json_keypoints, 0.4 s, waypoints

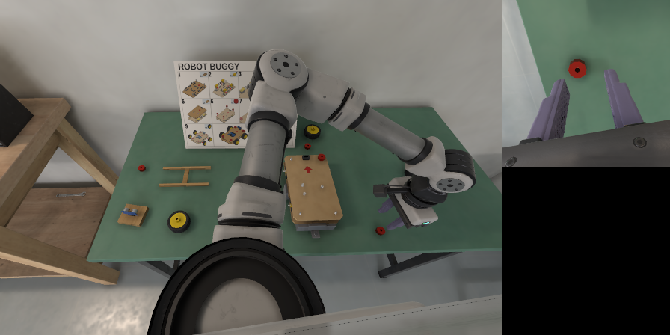R 423 -408 79, 0 0 -100, 100 0 0, 37. Base. Head -7 54. Camera 242 -10 634, 58 -7 -81, -13 -99 0
{"arm": {"points": [422.8, -408.0, 198.9, 394.8, -408.1, 78.8, 451.3, -408.4, 79.0]}, "base": [0.0, 0.0, 0.000], "head": [-0.128, 0.948]}

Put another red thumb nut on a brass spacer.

{"arm": {"points": [409.7, -414.4, 189.5, 381.5, -418.0, 69.5, 437.5, -410.9, 69.4]}, "base": [0.2, 0.1, 0.000]}
